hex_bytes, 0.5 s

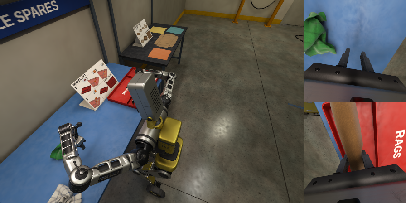R -107 902 965, 0 100 0, -93 0 36, 37. L -467 873 402, 0 100 1, 93 0 -37, 33. Base. Camera 1005, 0 74 68, 100 0 0

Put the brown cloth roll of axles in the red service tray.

5DC7088C3800800800BE9800800800800800800B21800800800
